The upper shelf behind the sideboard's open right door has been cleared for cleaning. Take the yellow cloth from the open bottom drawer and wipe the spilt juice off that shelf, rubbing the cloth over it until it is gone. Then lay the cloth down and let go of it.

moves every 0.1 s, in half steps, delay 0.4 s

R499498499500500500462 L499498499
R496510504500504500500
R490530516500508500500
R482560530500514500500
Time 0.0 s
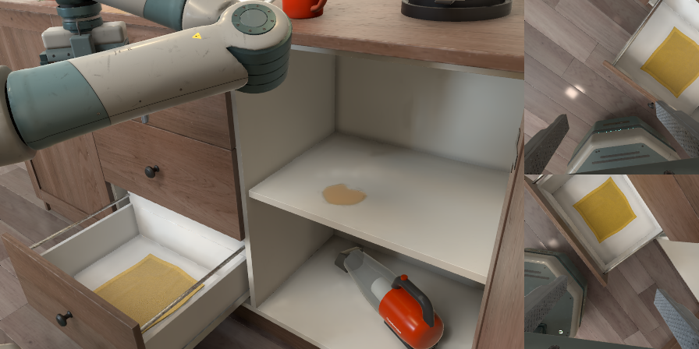C529 R424582450500600500599500511128e494541412 L324605484500600500599500511128e241548467

R475588546500522500500
R468608558500528500500
R466620564503530500500
R464624566503532500500
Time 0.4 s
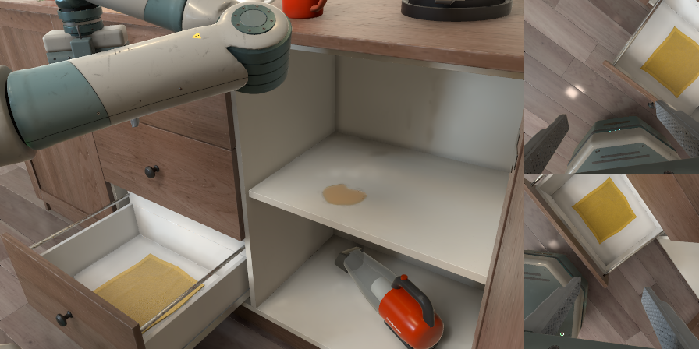C529 R423585451500600500600500509090e494541412 L324605484500600500599500511128e241548467

R466628564503532500500e473528560
R466630564503530500500e470528563
R467632563503530500500
R468632561503528500500
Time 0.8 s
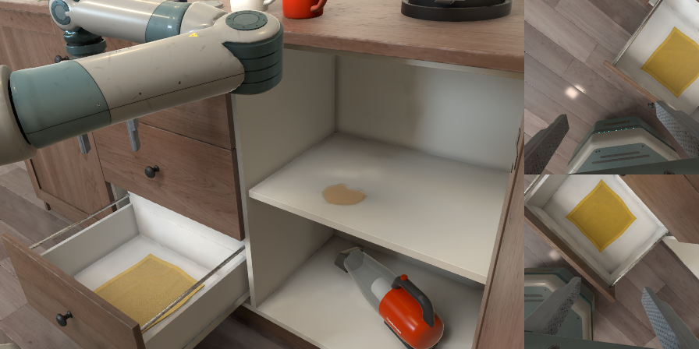C529 R418604462500600499600500492090e491546421 L324605484500600500599500511128e241548467

R470632557501528501500
R471634556501526501500
R473638551503526500500
R475640548503524500500
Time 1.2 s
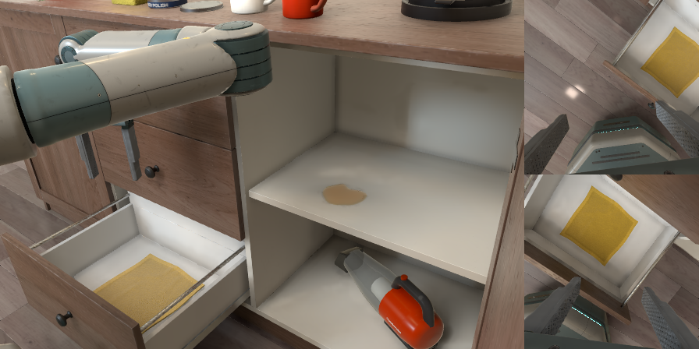C529 R413625472501600499597499475090e486551431 L324605484500600500599500511128e241548467

R477640547503524500500e456558552
R479640544503522500500
R479640541503520500500
R481642537503518500500
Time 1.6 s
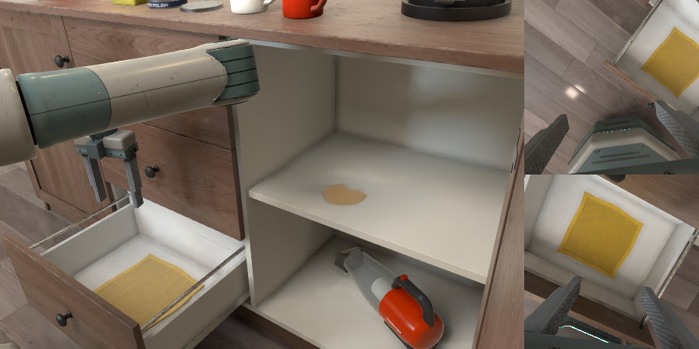C529 R408648480500600499592499462090e480560441 L324605484500600500599500511128e241548467

R484644534503518500500
R486644531501516501500e448576531
R488644530501516501500e444578529
R489644528503514500500e442578525
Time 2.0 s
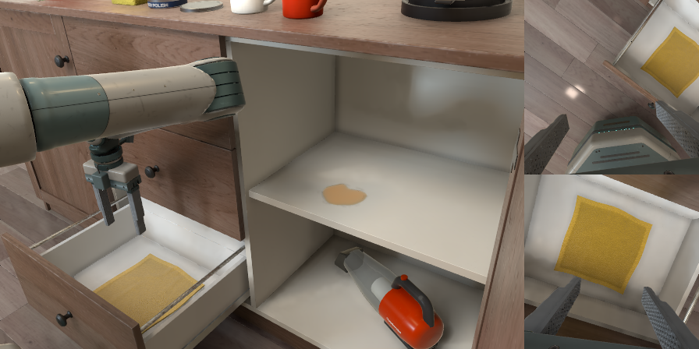C529 R405667486500600499588499452090e474567446 L324605484500600500599500511128e241548467

R490646524503512500500e438584521
R492640520503510500500e438584515
R495628517503510500500e441578509
R496604513
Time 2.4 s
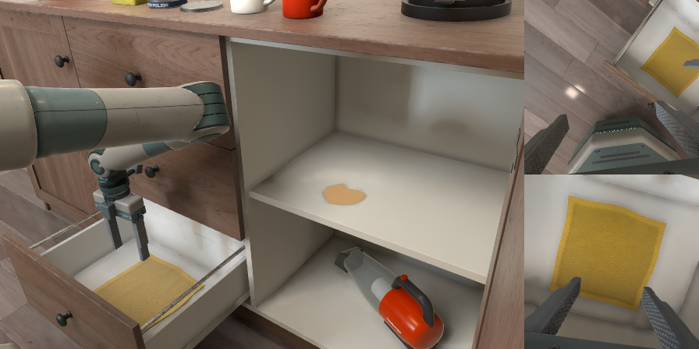C529 R403694492500600499583499444090e464582453 L324605484500600500599500511128e241548467

R496578510503506500500
R497548506
hold
hold
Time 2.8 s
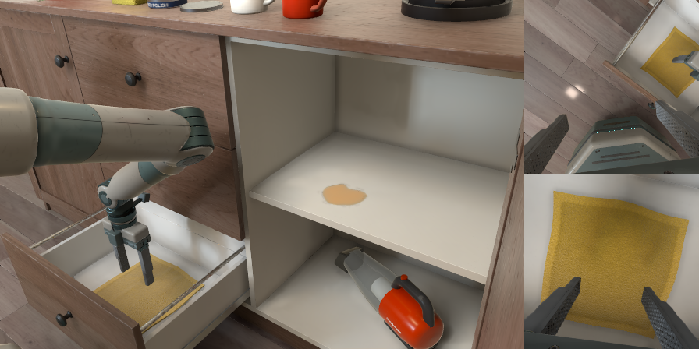C529 R402713495500600499580500440090e456592455 L324605484500600500599500511128e241548467

R500500500
hold
hold
hold
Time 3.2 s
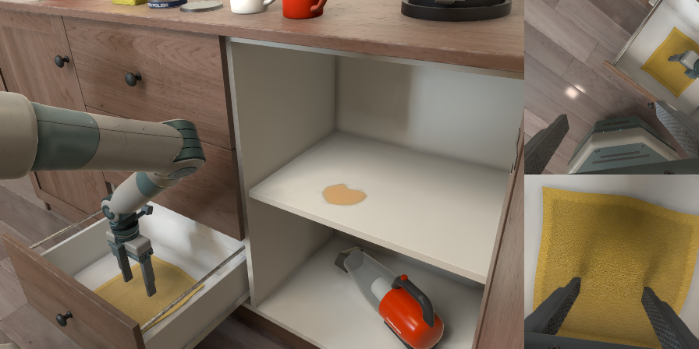C529 R402722496500600500579500438090e451598455 L324605484500600500599500511128e241548467

hold
R500496500
R500494500
hold
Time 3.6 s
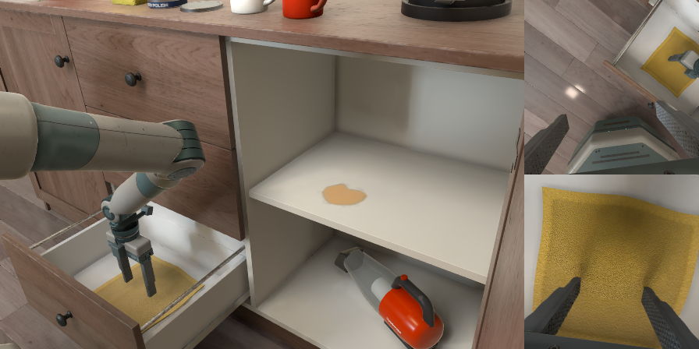C529 R402722496500600500579500438090e451599455 L324605484500600500599500511128e241548467

hold
hold
hold
R499498499e500512494
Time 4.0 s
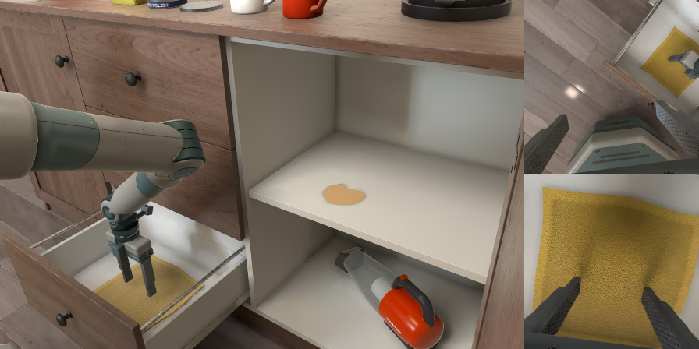C529 R402722496500600500579500438090e451598455 L324605484500600500599500511128e241548467

Re504528482
Re508542466
Re508552457
Re505554455
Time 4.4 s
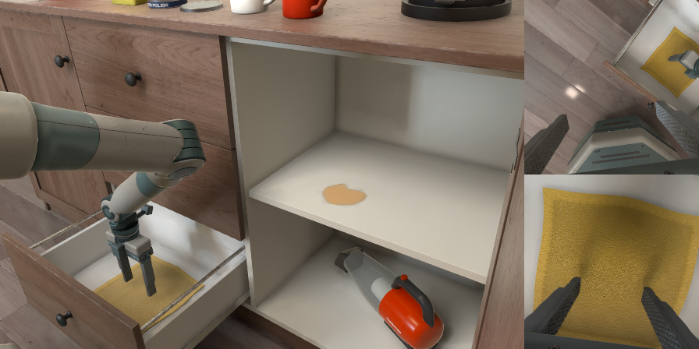C529 R402722496500600500579500438090e451599455 L324605484500600500599500511128e241548467

Re502556455
Re499558452
Re495558453
Re489558453
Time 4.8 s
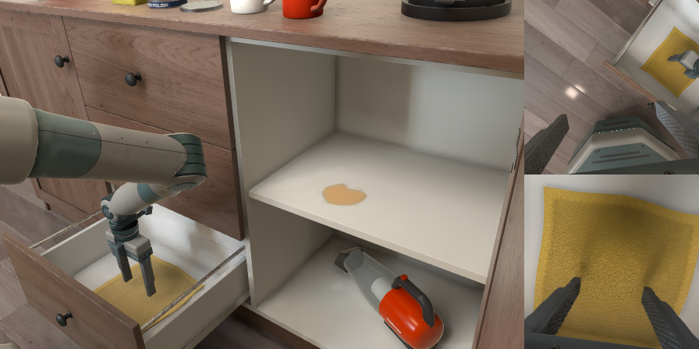C529 R401722496500600500579500438090e453603450 L324604484500600500599500511128e242548467

Re487556454
Re482558455
Re479558455
Re474558455
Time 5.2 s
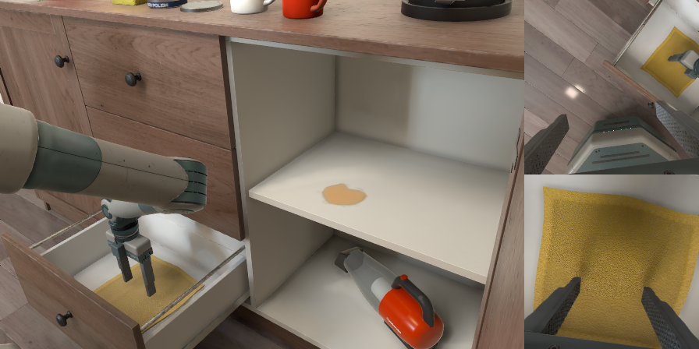C529 R401722496500600500579500438090e453614441 L324605484500600500599500511128e241548467

Re471558455
Re465558455
Re461558457
Re455556457
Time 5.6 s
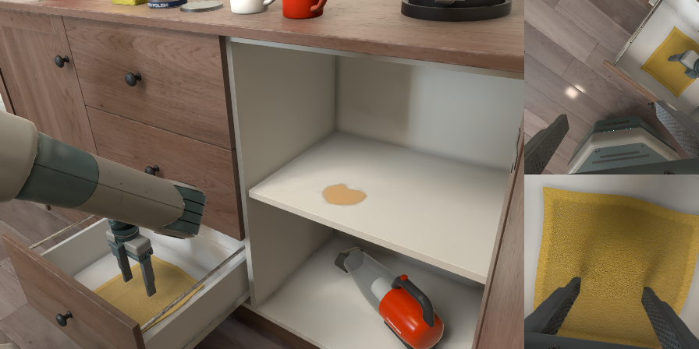C529 R401722496500600500579500438090e451621435 L324605484500600500599500511128e241548467

Re451554458
Re446554461
Re441552463
Re437550464
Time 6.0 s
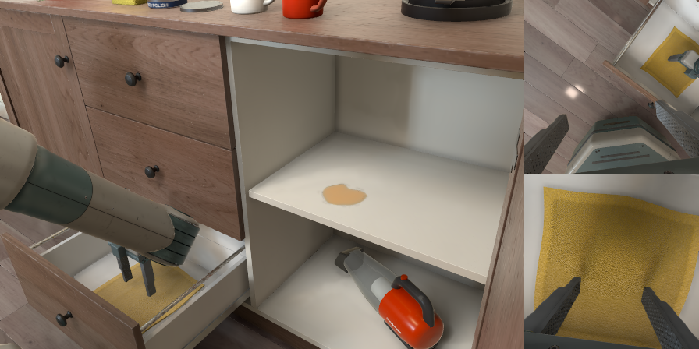C529 R401722496499600500579500438090e447630428 L324605484500600500599500511128e241548467

R501498499e433548466
Re429544470
Re426542473
Re439530480
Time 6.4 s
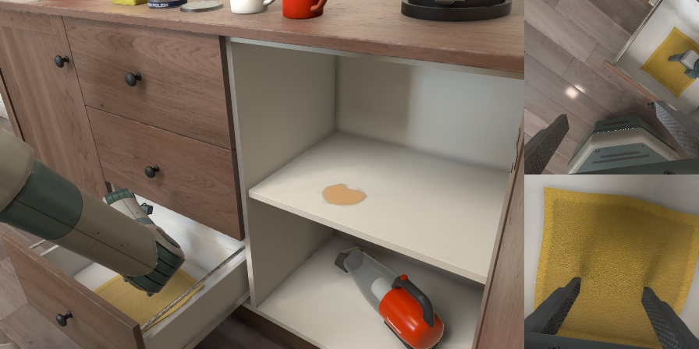C529 R401722496499600500579501438090e439638421 L324605484500600500599500511128e242548467

hold
hold
hold
hold
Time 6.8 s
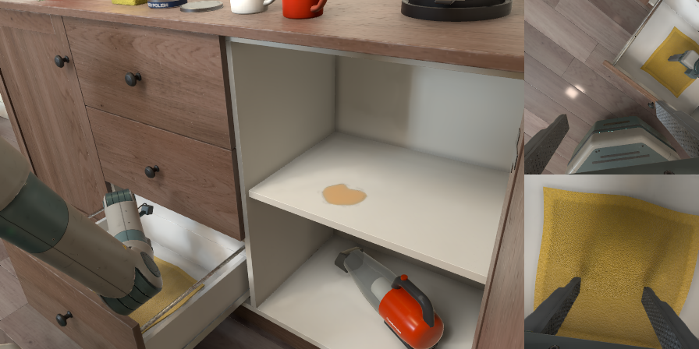C529 R401722496499600500579501438090e426647415 L324605484500600500599500511128e242548467

hold
R500502500
R500506500
R500510500
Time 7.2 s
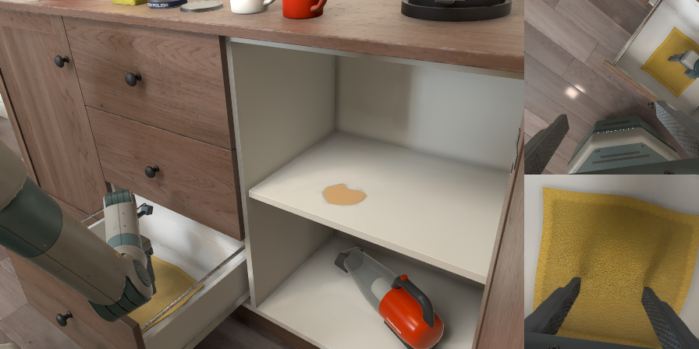C529 R402722496500600500579500438090e424648414 L324605484500600500599500511128e242548467

R500512500
R500512500
R500514500
R499514499
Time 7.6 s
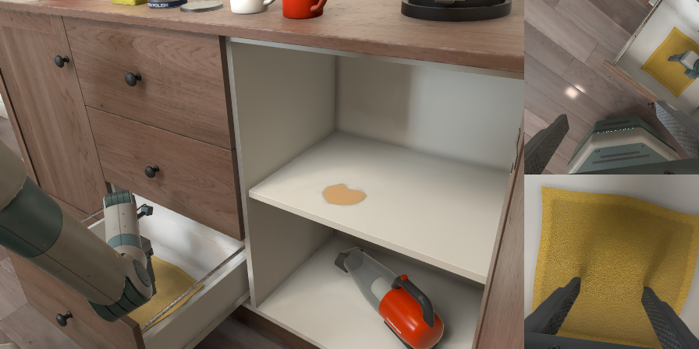C529 R402722496500600500579500438090e424648414 L324605484500600500599500511128e242548467

R499514499
R500512500
R500512500
R500512500
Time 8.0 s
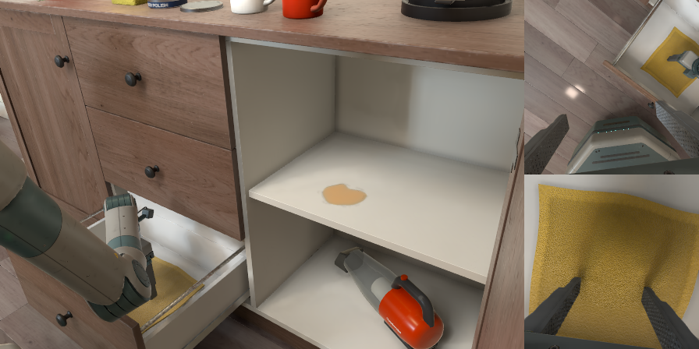C529 R402725496500600500579500438090e423648414 L324605484500600500599500511128e242548467

R500514500
R500514500
R500514500
R500498500
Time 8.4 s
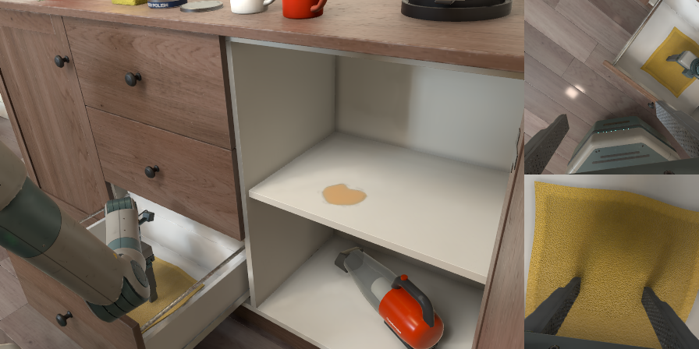C529 R402727496500600500579500438090e423648414 L324605484500600500599500511128e242548467

hold
hold
hold
hold
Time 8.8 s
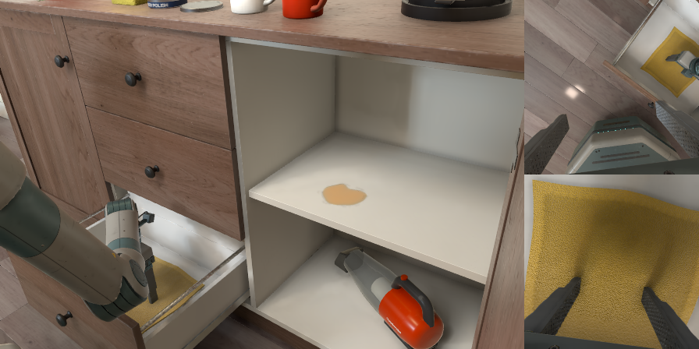C529 R402728496500600500579500438090e422648414 L324604484500600500599500511128e242548467

hold
R500500497500500500490
R500502497500500500490
R501502499500500500490
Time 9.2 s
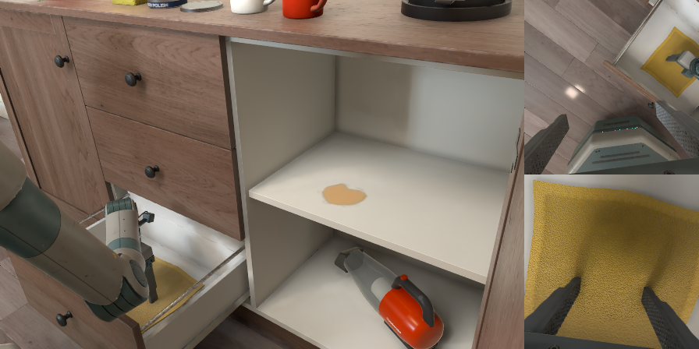C529 R402728496500600500579500438090e422648414 L324605484500600500599500511128e242548467

R500504500500500500490
R500504500500500500490
R499504499500500500490
R500502497500500500490
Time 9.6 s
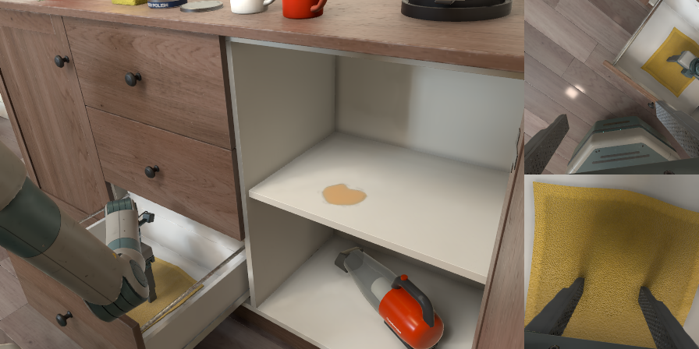C529 R402728496500600500579500438079e422648414 L324605484500600500599500511128e242548467

R500504497500500500490
R500504497500500500490
R500504497500500500490
R500504497500500500490
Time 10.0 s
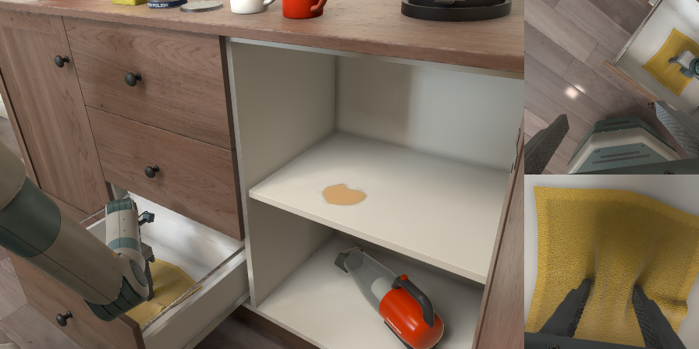C529 R402728496500600500579500438060e422648415 L324605484500600500599500511128e242548467

R500506497500500500490
R500506497500500500490
R500504497500500500490
R501504496500500500490
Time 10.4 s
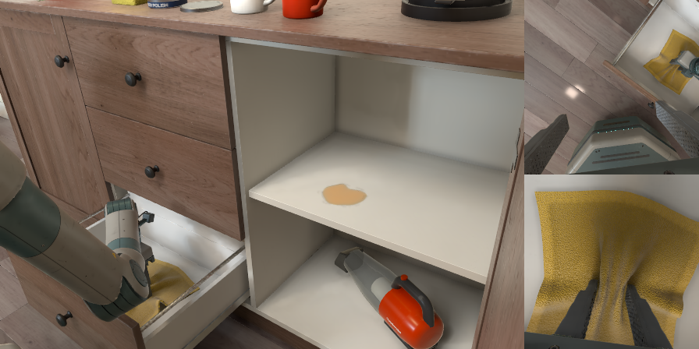C529 R401728496500600500579500438041e422648415 L324605484500600500599500511128e242548467

R501504496500500500490
R501506496500500500490
R500506497500500500493
R500504497500500500493
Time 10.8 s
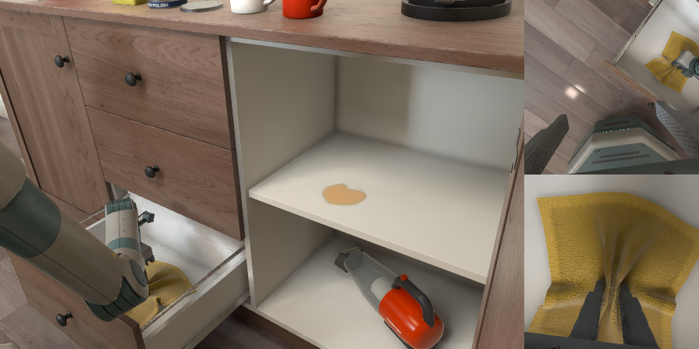C529 R401728496500600500579500438022e422648415 L324605484500600500599500511128e242548467

R500504497500500500495
R500506497500500500495
hold
hold
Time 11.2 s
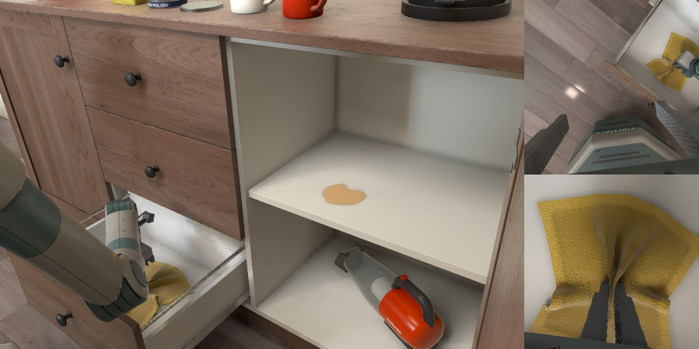C529 R401728496500600501579500438009e422648414 L324605484500600500599500511128e242548467

R503486500501500499500
R507470501504500496500
R511438505508500491500
R519408510514502488500
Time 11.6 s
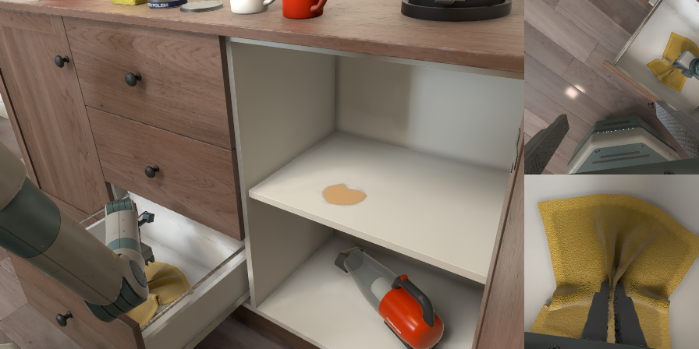C529 R401728496500600501579500438008e422648414 L324605484500600500599500511128e242548467

R523382514517500486500
R528368511520500486500
R534360508521500484500
R540356505522500483500
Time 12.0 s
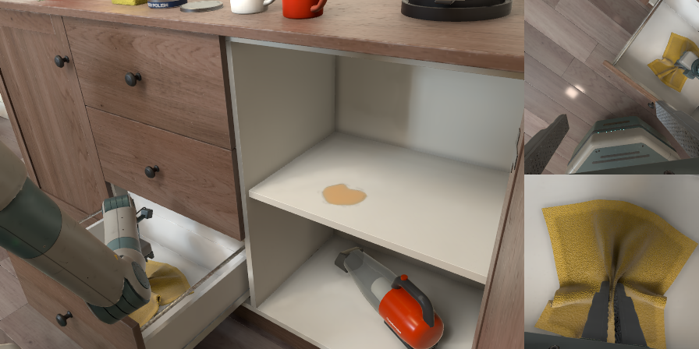C529 R403723497503600503579500438008e423648413 L324605484500600500599500511128e242548467

R547356501521500481500
R555360495520498483500e557476496
R562364488520498483500e566472492
R570368482520496486500
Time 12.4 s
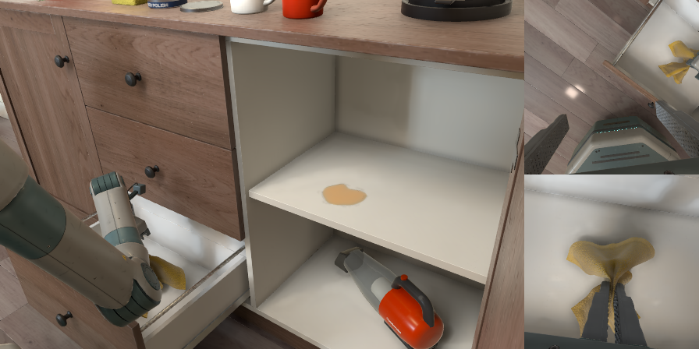C529 R407702498511598515579501438008e429647410 L324605484500600500599500511128e242548467

R577374475520496486500
R583378469518496487500
R589386463517496486500
R593392459515496487500
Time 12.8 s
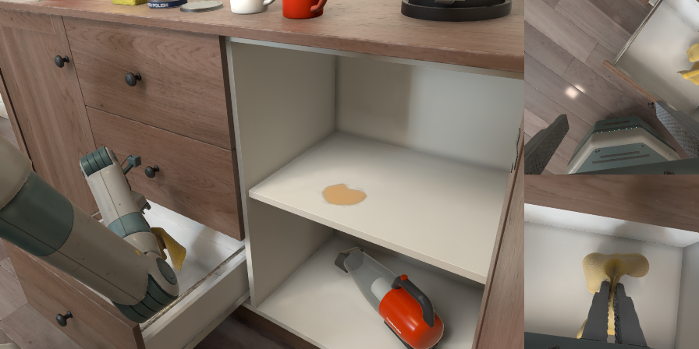C529 R417678497520594528580501439008e441643408 L324605484500600500599500511128e242548467

R598400453515494487500
R602406449515494490500
R605414443513492490500
R607418442513492490500
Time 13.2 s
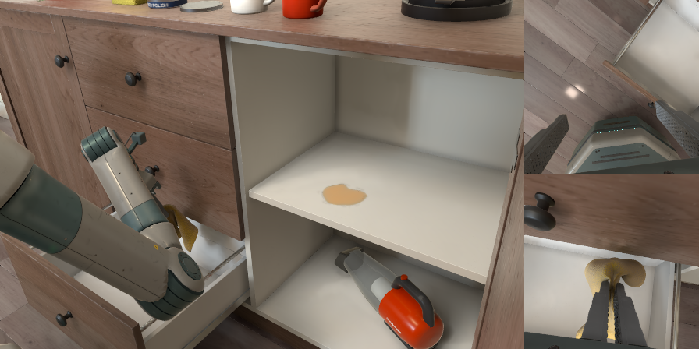C529 R429661493525590536581501441008e450638404 L324605484500600500599500511128e242548467

R609422439513494490500
R609424439513494490500
R611424437511494491500
R611424437511492491500
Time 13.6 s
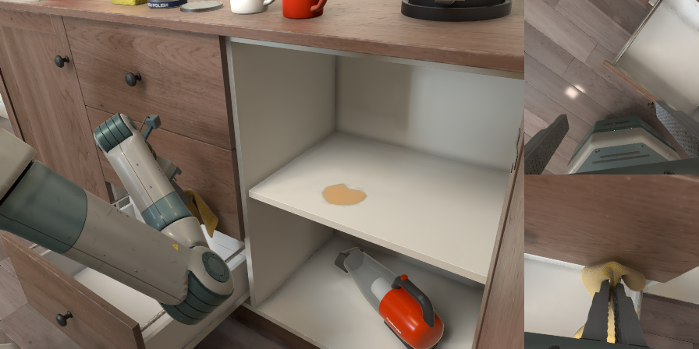C529 R448645483529585545583501445008e468628389 L324605484500600500599500511128e241548467

R612424439513492490500
R615424444513494490500
R619428451513496490500
R625432460511498491500
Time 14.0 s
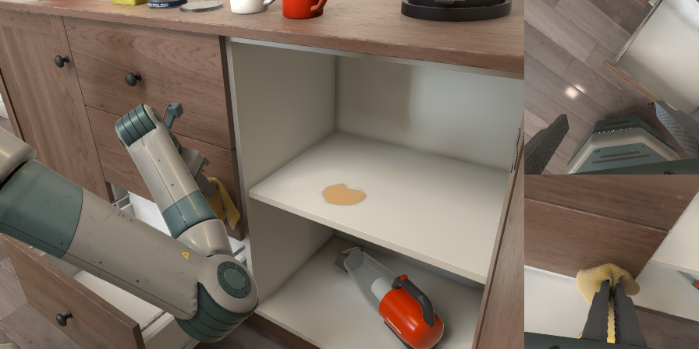C529 R466634474530580551585501448008e476619371 L324605484500600500599500511128e241548467

R631440480511498491500
R633452504510502493500e511480480
R628474538508506494500e522476518
R617496566506510494500
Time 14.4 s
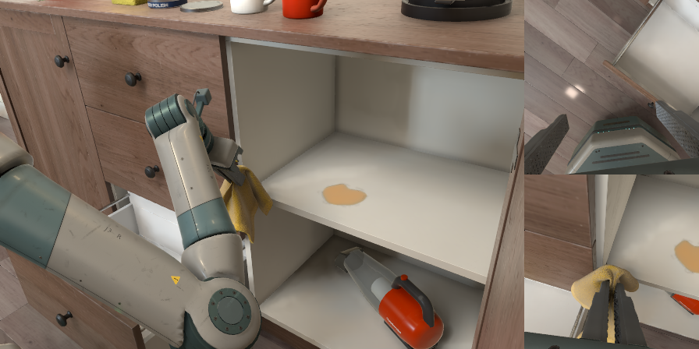C529 R484622466532575558587501451008e476615356 L324605484500600500599500511128e241548467

R600528583503510497500
R586554586503510497500
R563576570501508499500
R543584547
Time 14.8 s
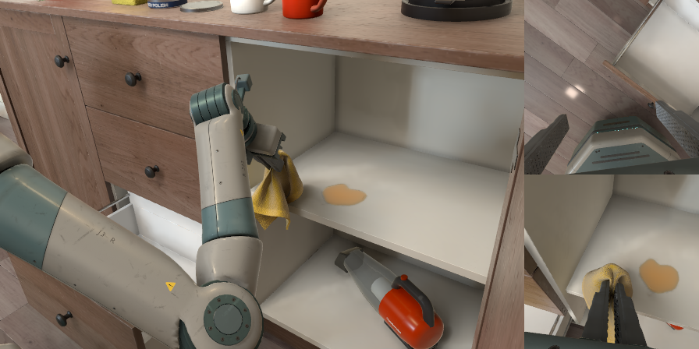C529 R503617468534572560587501450008e478613354 L324605484500600500599500511128e241548467

R522574527
R507556513
R501532504
R499516501
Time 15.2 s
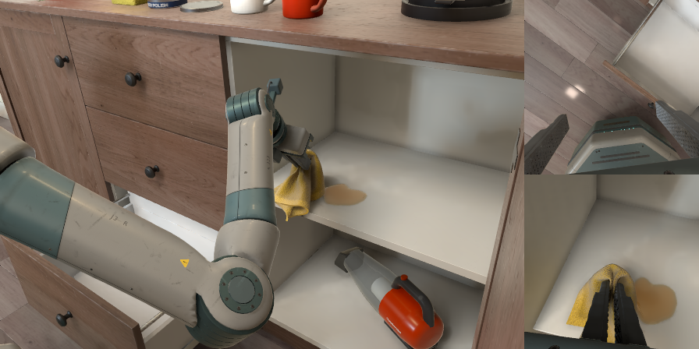C529 R517627481538571559584500446008e481612364 L324605484500600500599500511128e241548467

hold
hold
hold
R503502497
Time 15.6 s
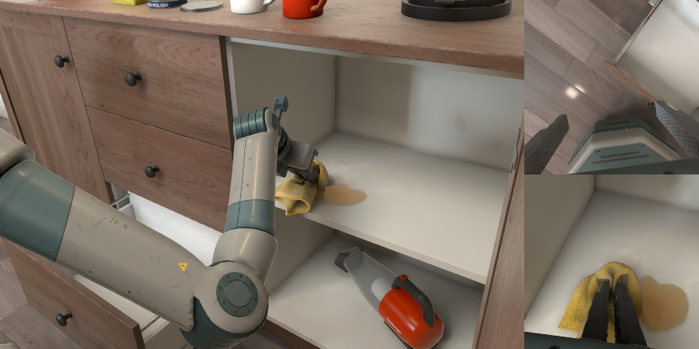C529 R518634483538571559584500445008e479615364 L324605484500600500599500511128e241548467

R520504486499504499500
R545506471499508499500
R574506449499514499500
R598504433500518500500
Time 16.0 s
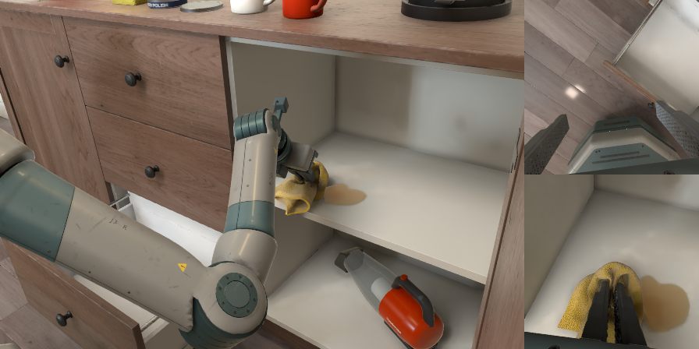C529 R518635483538571559584500445008e479615364 L324605484500600500599500511128e241548467

R613504423500520500500
R618504419500520500500
R606506428499518499500
R585506443499516499500
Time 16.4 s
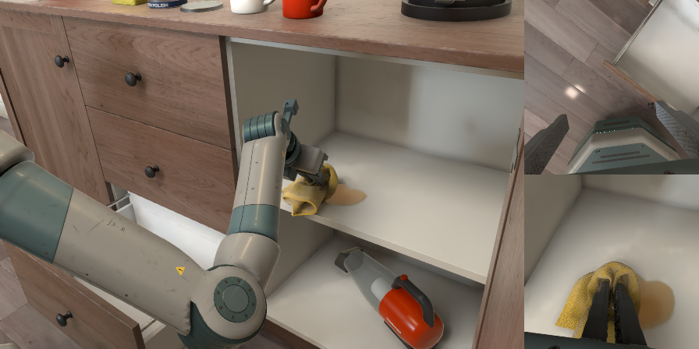C529 R525635478541571557582500442008e478615362 L324605484500600500599500511128e241548467

R539506480499508499500
R495506517499500499500
R450506555499492499500
R419506580500486500500
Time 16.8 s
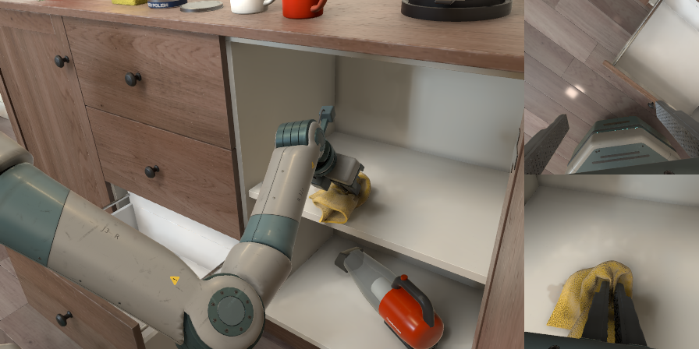C529 R543635467546571554576500435008e478614358 L324605484500600500599500511128e241548467

R401508594499482501500
R394506598500482503500
R404508588500482503500
R423508571500486503500
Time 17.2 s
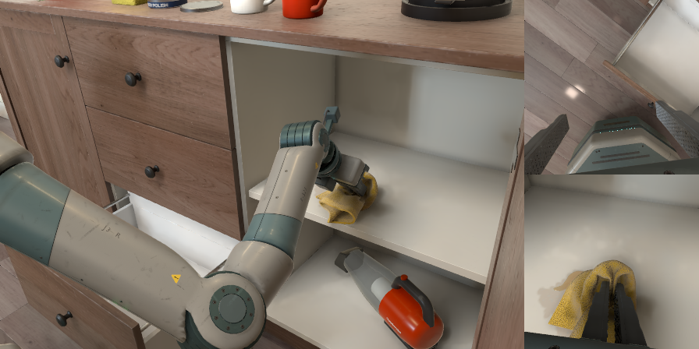C529 R541636471546570554576499436008e478614360 L324605484500600500599500511128e242548467

R468508536500492503500
R514508500500500503500
R562508465499508501500
R594508441499514501500
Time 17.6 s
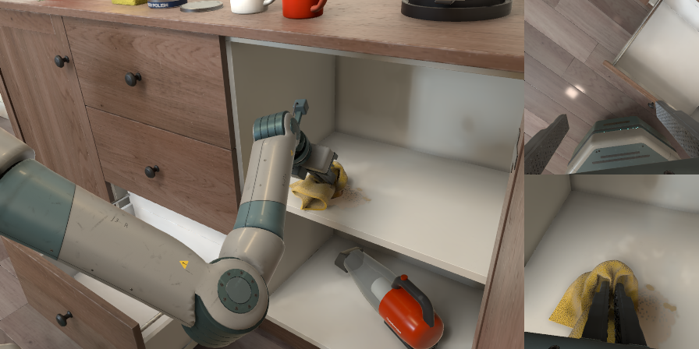C529 R527636485542570558582499442008e479615368 L324605484500600500599500511128e241548467

R615508425497518500500
R619508417499520499500
R608508426499520499500 L500498500
R588508441499516499500 L500498500
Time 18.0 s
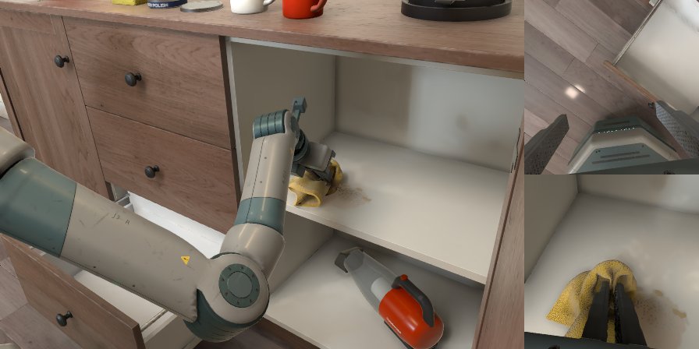C529 R530636485541570558581500442008e479614368 L323605484500600500599500511128e241548467

R542510477496508499500 L499498499
R497510514496500499500
R450510552496492499500
R419510580497486500500
